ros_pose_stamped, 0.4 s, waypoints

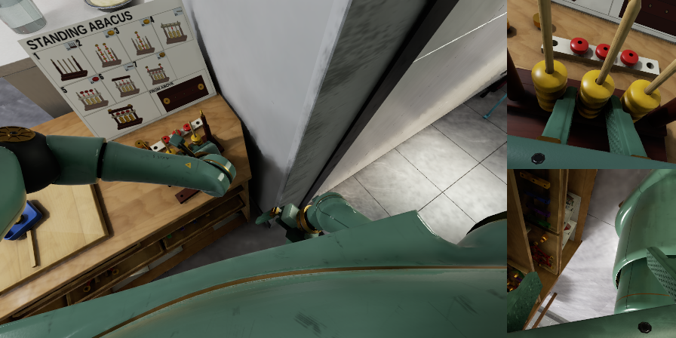R 238 -107 677, 9 56 -82, -63 -61 -48, 110. L 498 88 795, 74 34 -58, 42 -91 0, 31. Camera 139 -16 1323, 44 -11 -89, -25 -97 0
right_pose: {position: {x: 0.2378, y: -0.1071, z: 0.6766}, orientation: {x: -0.895, y: 0.332, z: 0.060, w: 0.292}}
right_gripper: {position: 0.1100}
left_pose: {position: {x: 0.4982, y: 0.0877, z: 0.7953}, orientation: {x: -0.867, y: -0.190, z: -0.450, w: 0.099}}
left_gripper: {position: 0.0310}

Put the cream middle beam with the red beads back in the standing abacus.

right_pose: {position: {x: 0.2378, y: -0.1071, z: 0.6765}, orientation: {x: -0.895, y: 0.332, z: 0.060, w: 0.292}}
left_pose: {position: {x: 0.4673, y: 0.0755, z: 0.8145}, orientation: {x: -0.877, y: -0.196, z: -0.428, w: 0.095}}
left_gripper: {position: 0.0499}
